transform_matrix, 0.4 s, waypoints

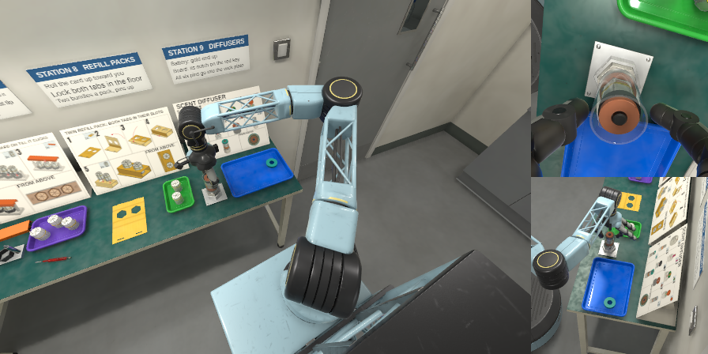R 609 98 130, 2 0 -100, 99 10 2, 61, tips 0 -43 176, 30 123 159, 0 41 178, -30 124 157. Camera 6 167 845, 54 -30 -79, -49 -87 0
matrix: -0.100 0.995 0.021 0.609 0.995 0.100 0.003 0.098 0.001 0.021 -1.000 0.130; gripper: 0.061; thumb: 0.000 -0.043 0.176; index: 0.030 0.123 0.159; middle: 0.000 0.041 0.178; ring: -0.030 0.124 0.157

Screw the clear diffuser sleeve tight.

matrix: -0.436 0.900 0.019 0.609 0.900 0.436 0.012 0.099 0.002 0.022 -1.000 0.131; gripper: 0.051; thumb: 0.000 -0.038 0.176; index: 0.030 0.125 0.157; middle: 0.000 0.036 0.178; ring: -0.030 0.124 0.158
